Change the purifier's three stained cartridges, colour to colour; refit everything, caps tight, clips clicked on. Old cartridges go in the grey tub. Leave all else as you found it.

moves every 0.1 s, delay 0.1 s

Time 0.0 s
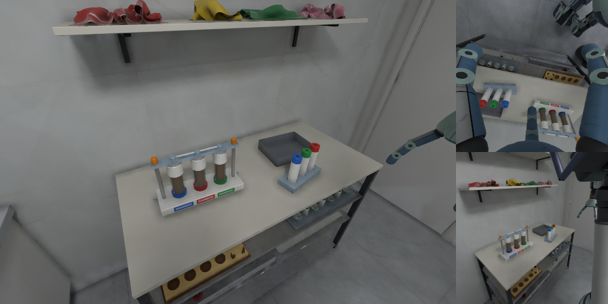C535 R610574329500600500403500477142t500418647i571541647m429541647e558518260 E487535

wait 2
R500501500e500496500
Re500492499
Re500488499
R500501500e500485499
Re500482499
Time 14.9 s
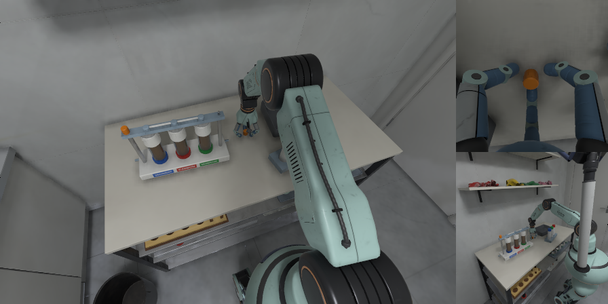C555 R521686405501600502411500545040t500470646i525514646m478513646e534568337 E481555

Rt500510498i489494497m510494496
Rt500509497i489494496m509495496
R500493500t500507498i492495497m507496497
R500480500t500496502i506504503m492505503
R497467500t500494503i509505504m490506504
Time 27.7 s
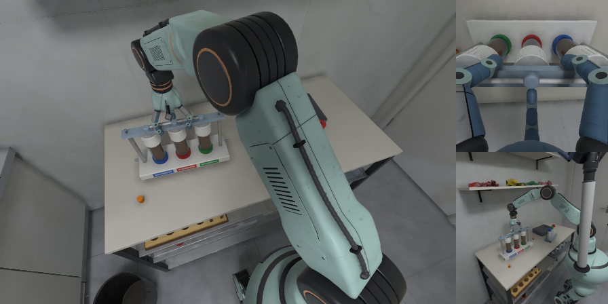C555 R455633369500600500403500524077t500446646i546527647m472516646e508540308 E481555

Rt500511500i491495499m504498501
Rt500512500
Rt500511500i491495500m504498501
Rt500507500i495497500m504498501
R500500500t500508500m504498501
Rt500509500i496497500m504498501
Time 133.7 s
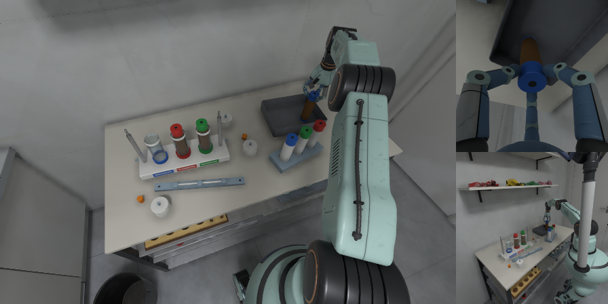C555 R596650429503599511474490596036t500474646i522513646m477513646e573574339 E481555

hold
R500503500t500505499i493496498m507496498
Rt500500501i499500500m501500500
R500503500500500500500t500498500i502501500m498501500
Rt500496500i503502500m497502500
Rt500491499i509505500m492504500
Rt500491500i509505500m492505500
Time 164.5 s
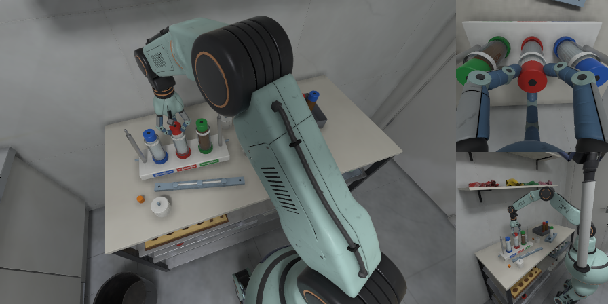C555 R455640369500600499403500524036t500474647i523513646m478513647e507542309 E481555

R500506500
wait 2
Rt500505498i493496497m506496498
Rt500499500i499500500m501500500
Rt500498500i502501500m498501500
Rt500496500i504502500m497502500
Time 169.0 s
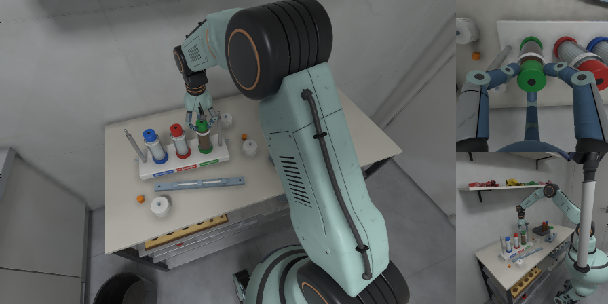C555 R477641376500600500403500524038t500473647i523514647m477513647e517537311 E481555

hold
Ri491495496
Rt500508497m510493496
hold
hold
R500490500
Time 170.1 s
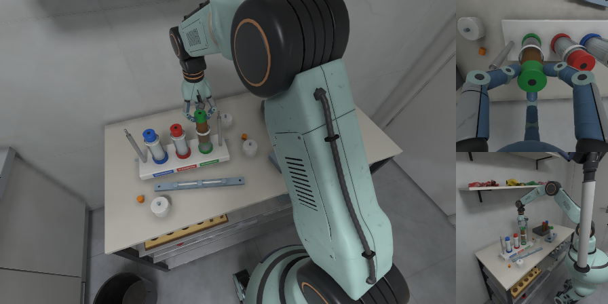C555 R477625376500600500403500524037t500474646i523513646m477513647e520532307 E481555

R500461500t500511496i488493495m514491494
R500462500t500512496i487492494
R500466501
R503474505500501500500
R511484519500504500500
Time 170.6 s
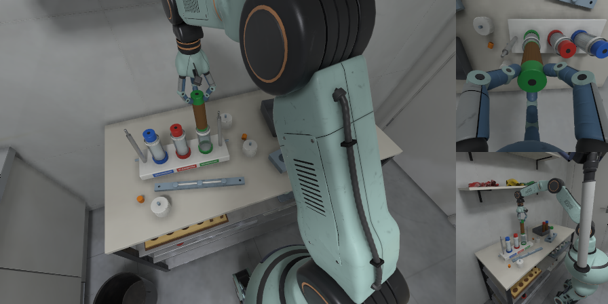C555 R478606377500600500403500524036t500474646i523513646m478513647e522529304 E481555

R520492533500507500500
R529500540500509500500
R538504541500510500500
R545508537500511500500
R548511532501511500500
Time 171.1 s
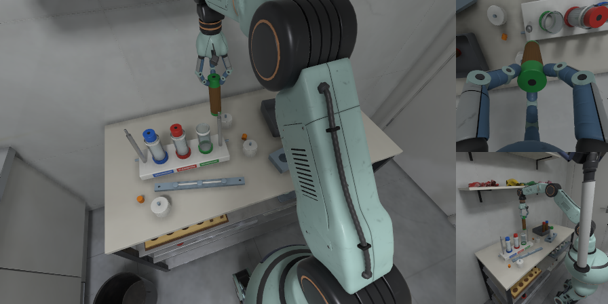C555 R495606397500600499409500541036t500474647i523513646m478513647e527539317 E481555

R550514526501511499500
R552516521500511499500
R553518517500511500500
R555519515501510500500
R554520512500509500500
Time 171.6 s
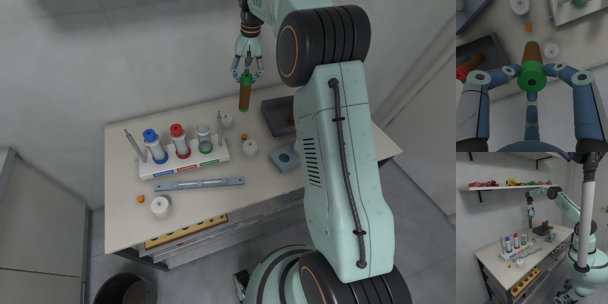C555 R524616409500600500419500558036t500474647i523513646m478513647e538543324 E481555

R553521511500509499500
R552523512500509499500
R551525513500509500500
R549528514500509500500
R545531515501507499500
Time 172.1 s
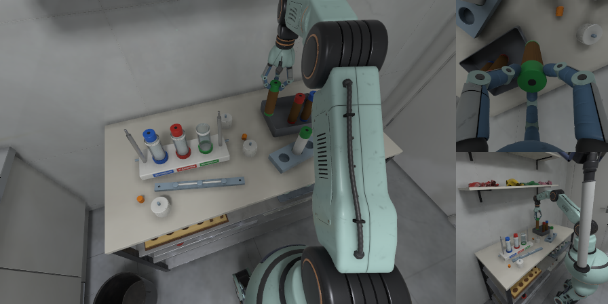C555 R552629416499600499430500572036t500474647i523513646m478513647e551552331 E481555

R535537514501505499500
R524538511
R512533506500501500500
R503525502
R500516500
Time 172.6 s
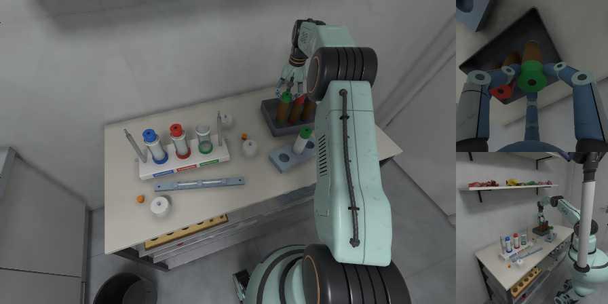C555 R563648421500600499434500575036t500474647i523513646m478513647e557565338 E481555

R500511499
R500506499
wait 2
Rt500506498i493496497m507495497
R500503500t500499500i499500500m501500500
Rt500498500i502501500m498501500
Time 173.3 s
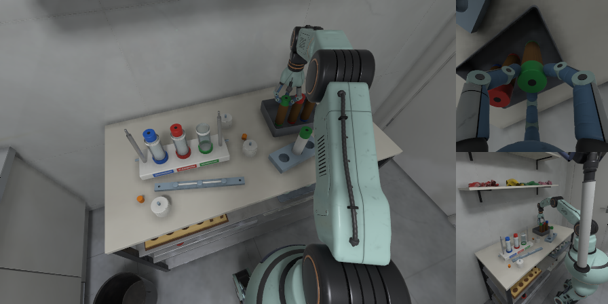C555 R564650421500600500434500575037t500473647i524513646m477513647e557565338 E481555

Rt500496500i503502500m496502500
Rt500490500i508505500m491505500
Ri509505500m491505500
Rt500494500i505503500m494504500
Rm498501500
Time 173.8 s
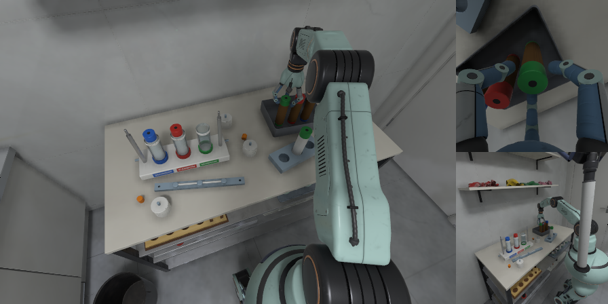C555 R564651421500600499434500575058t500463647i532519646m468518647e557565338 E481555

hold
hold
R500488500
R500476499
R502474491500501500500
R505479482500502500500
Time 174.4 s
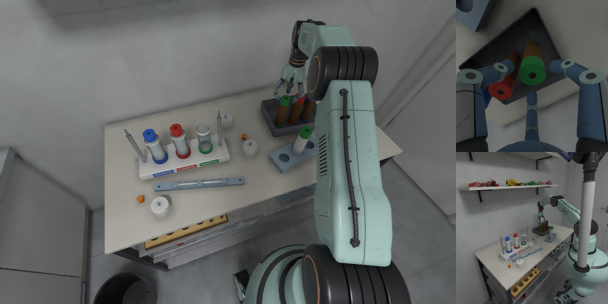C555 R564643420500600500434500575058t500463647i532519646m468518647e557560336 E481555

R510484467500503500500
R513488454500503500500
R514492447500504500500
R513497446499505500500
R513500445499505500500
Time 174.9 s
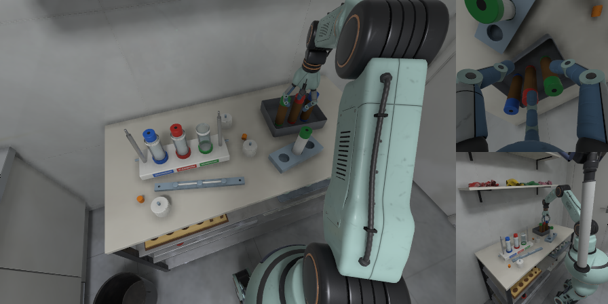C555 R571638396500600501440499580058t500463647i532519646m468518647e558536319 E481555

R513501448499504500500
R511503457499503500500
R508505468
R503503483
R501501496
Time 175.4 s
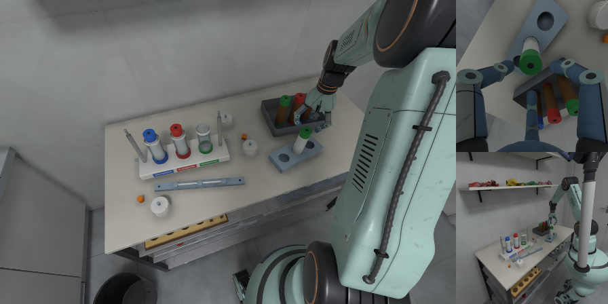C555 R576639375500600501443499582058t500463647i532519646m468518647e559526307 E481555

hold
hold
R499512500
R499523500
R500525500
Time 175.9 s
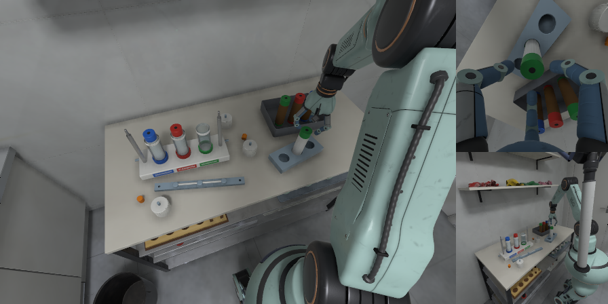C555 R576644375500600500443500582058t500463647i532519646m468518647e560528309 E481555

R500519500
R500510500
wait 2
R500500500
Rt500505500i496498500m505497500
hold
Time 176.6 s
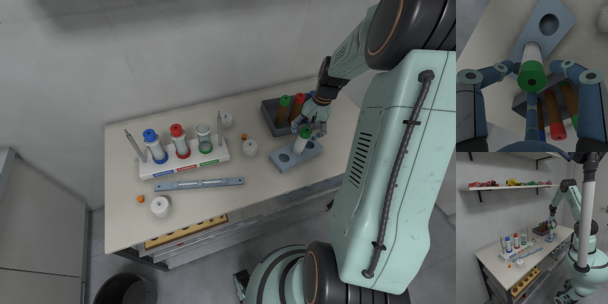C555 R576649375500600500443500582058t500463647i532519646m468518647e560530312 E481555

Rt500505500
Rt500505500i496498500m505497500
Rt500505500i496498500m505497500
Rt500505500m505497500
Rt500505500i497498500m505497500
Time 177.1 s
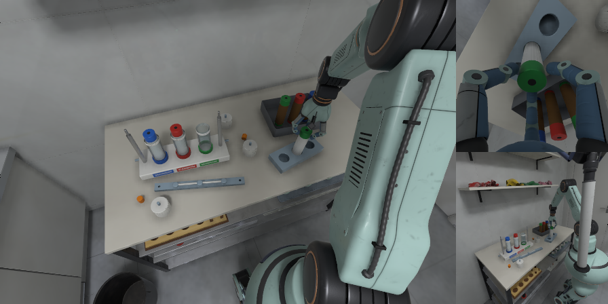C555 R576649375500600500443500582042t500471647i526515646m476514647e560530312 E481555

Rt500503500i497498501m505497500
Rt500500499i496498501m500500499
Rt500504499i497498499m505497498
Rt500508497i493496496m509494496
Rt500509497i493495496m511494496
Rm510494496
Ri492495497m509494496
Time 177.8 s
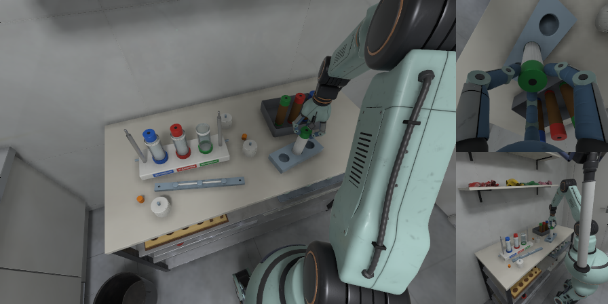C555 R576649375500600500443500582037t500474646i524514646m478513647e560530312 E481555

hold
hold
R500492500
R499483500
R498475500
R493470500500499500500
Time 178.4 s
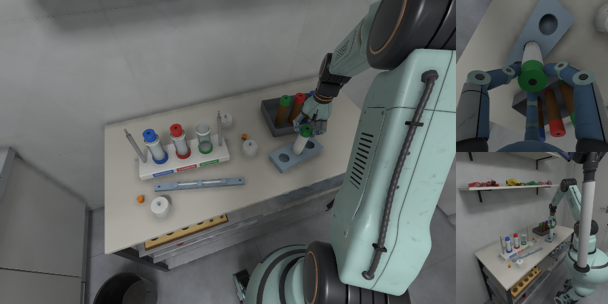C555 R576645375500600500443500582037t500474646i524514646m479513647e560527309 E481555

R478468499500496500500t500509497i490495496m510493495
R463470498500492500500t500510497i489494496m511492495
R453473495500490500500t500510496i488493495m512491494
R449475492500490500500
R448477490500490500500
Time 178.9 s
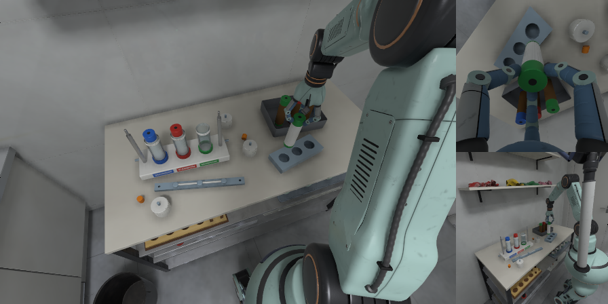C555 R558628374500600500434500575036t500474646i524514646m479512646e551520298 E481555

R448478489500489500500
R447478489500488501500
R448478489500488501500
R447479490500488501500
R447480492500488500500
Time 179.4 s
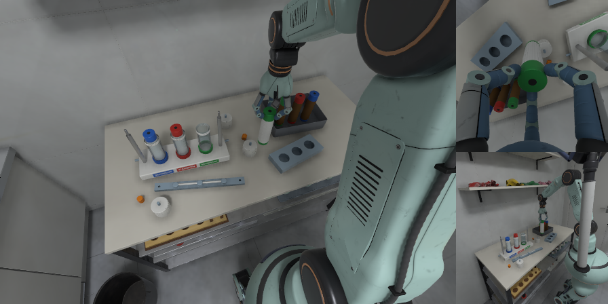C555 R529616367501600501419500559036t500474646i524514646m479512646e542516289 E481555

R447481495499488500500
R446482499500487501500
R445484505500487501500
R446487510500488501500
R447491517500488501500
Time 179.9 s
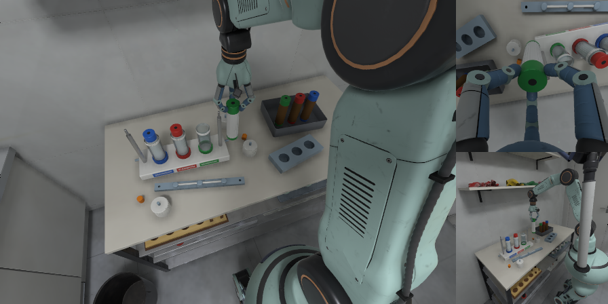C555 R499606366501600501407500538036t500474646i524514646m479512646e533518292 E481555

R451495522500489500500
R461502521500493500500
R473507517500496501500
R487505509
hold
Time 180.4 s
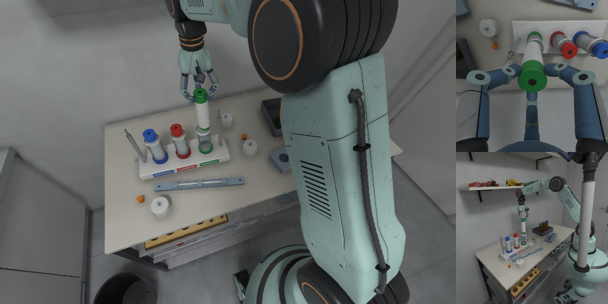C555 R478606376501600501403501524036t500474646i524514646m479512646e522528302 E481555

hold
hold
hold
R499504500
R499508500499500499500
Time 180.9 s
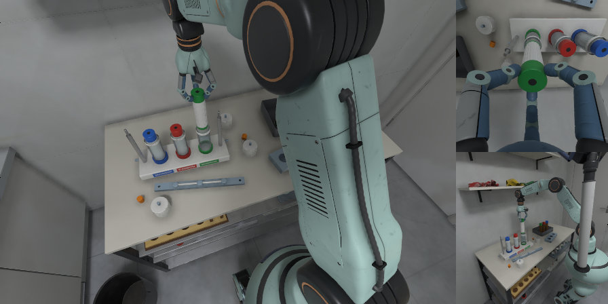C555 R478607376500600501403500524036t500474646i524514646m479512646e522528303 E481555

R500511500
R500510500
R500505500
hold
hold
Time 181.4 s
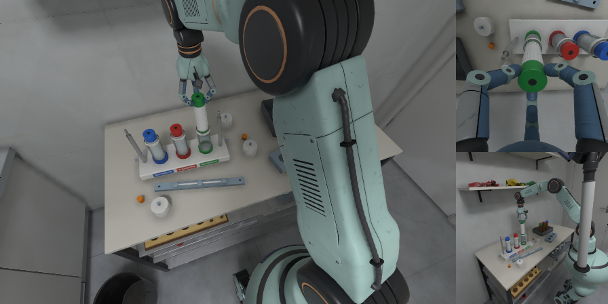C555 R478611376501600500403501524036t500474646i524514646m479512646e521529304 E481555

R500514500
R500528500
R500534500
R500535500
R500535500
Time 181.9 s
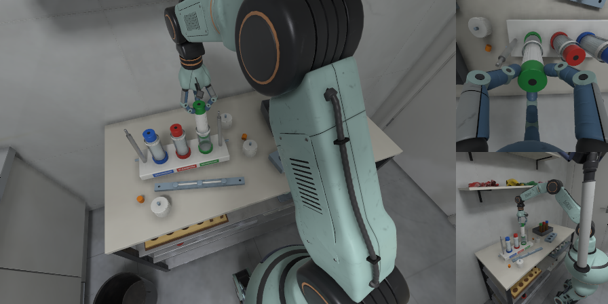C555 R478623376501600500403501524036t500474646i524514646m479512646e520532307 E481555

R500534500
R500529500
R501523500i489492495m511492495
R501516500
R500512499
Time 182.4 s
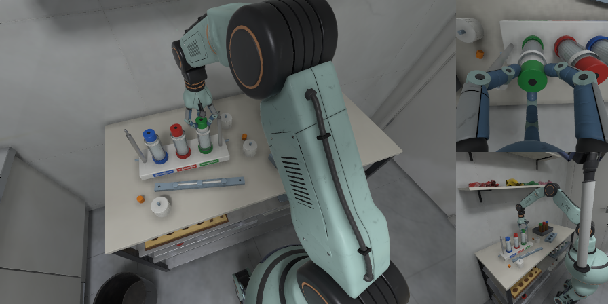C555 R478639376501600500403501524036t500474646i524514646m479512646e518537311 E481555

hold
R500501500
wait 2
R500502500t500508498i492495497m508494497
Rt500503499i497498499m503498499
Rt500499500i501500500m499501500
Rt500497500i503502500m497502500
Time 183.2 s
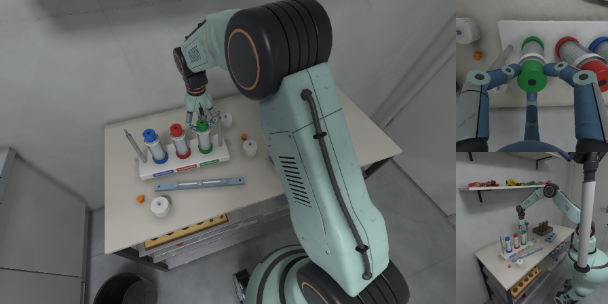C555 R478641376501600500403501524038t500473647i525514646m478512646e517537311 E481555

Rt500495500i504502500m496502500
Rt500486500i513507500m486508500
Rt500488500i509506501m488507500
Rt500492500
Rm497502500
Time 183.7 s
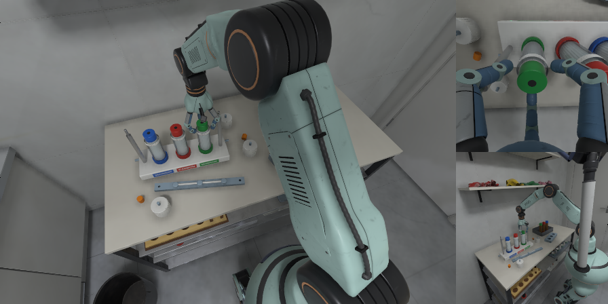C555 R478642376501600500403501524065t500459647i535520647m465520647e517537311 E481555

hold
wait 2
R500488500t500498500i502501500m498501500
R499476498
R495475491501502500500
R490482482501505500500
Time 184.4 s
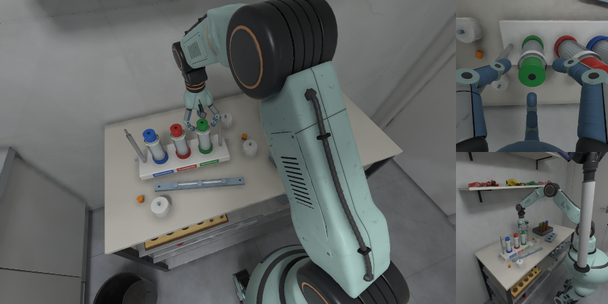C555 R477635375501600501403501524069t500457647i536521647m463521647e518534308 E481555

R483491469502507499500
R477499458503510499500
R474507453504512499500
R475514453504512499500
R475520455504513500500
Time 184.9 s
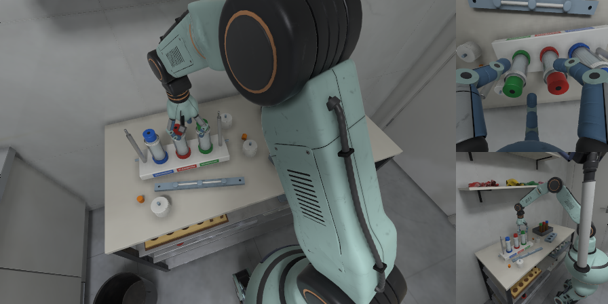C555 R466634355503600507409500541070t500457647i537521647m463521647e515527295 E481555

R475524457504513501500
R476527457503512501500
R476528457503512500500
R475529459504511500500
R475530461503510501500
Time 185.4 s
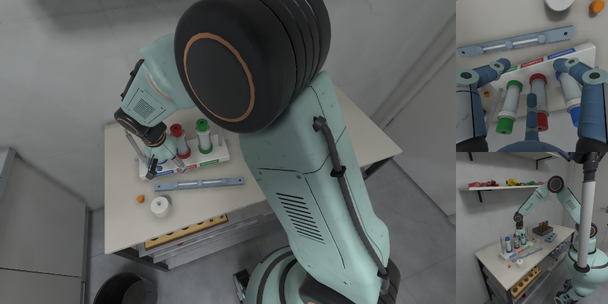C555 R453648331505599513421496561070t500457647i537522647m463521647e504529288 E481555

R475531461503510501500
R477531464503509501500
R482530472
R489526483500502501500
R496515493
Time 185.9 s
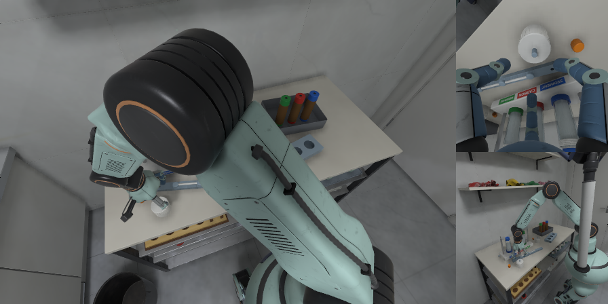C555 R442664313507598517430492571070t500457647i537522647m463521647e491538284 E481555

hold
hold
hold
R499509500
R499518500
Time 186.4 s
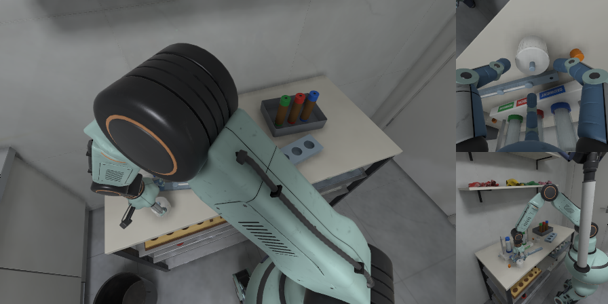C555 R441667312506598517431492571070t500457647i537522647m463521647e489539284 E481555

R500519500
R500517500
R500515499
R500513500
R500508500
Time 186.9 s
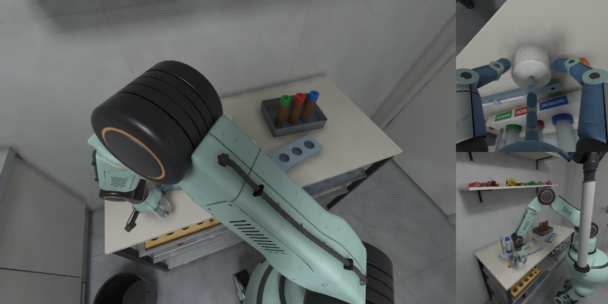C555 R441677312506598517430492571070t500457647i537522647m463521647e485545286 E481555

hold
hold
Rt500505500i496497500m504498500
hold
Rt500505500i496497500m504498500
Rt500505500i495497500m504498500
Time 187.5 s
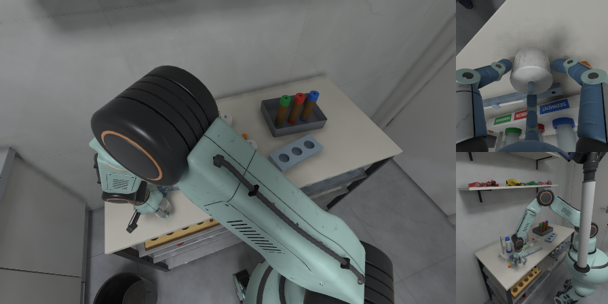C555 R441678312506598517431492571063t500461647i534519647m466520647e485545286 E481555

Rt500505500i495498500m504498500
Rt500501500i495498500m501499500
Rt500504498i494497498m506496498
Rt500510497i488492496m513492496
Rt500515496i483490494m519490494
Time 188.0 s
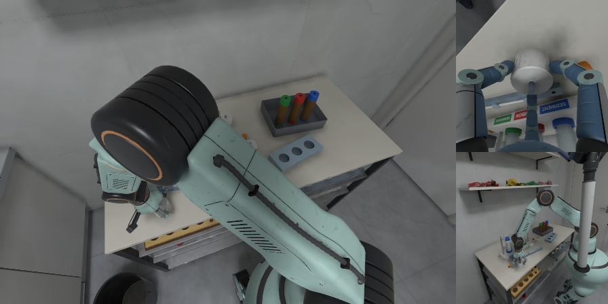C555 R441678312506598517431492571057t500463646i531518647m467518647e485545286 E481555

Ri484490494
Rm517490494
Rt500513496
hold
R500499500
R500491500
